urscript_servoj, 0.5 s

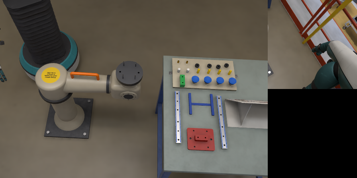R joints 34 19 94 18 -87 1, 587 -341 902, 1 0 -100, 100 0 1, 96, tips 15 -12 123, 24 105 124, 6 106 125, -10 40 66, -21 39 60. Torso joints 314. Base. Camera 1830 -54 2524, -41 23 -88, 45 89 2
servoj([0.5981, 0.3271, 1.6367, 0.3221, -1.5184, 0.0188])
rq_move(0)
set_thumb([0.015, -0.012, 0.123])
set_index([0.024, 0.105, 0.124])
set_middle([0.006, 0.106, 0.125])
set_ring([-0.010, 0.040, 0.066])
set_little([-0.021, 0.039, 0.060])
set_torso([0.314])
set_base([0.000, 0.000, 0.0000])

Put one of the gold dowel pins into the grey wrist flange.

servoj([0.5811, 0.3110, 1.5848, 0.3068, -1.4857, 0.0021])
set_middle([0.005, 0.106, 0.125])
set_torso([0.366])
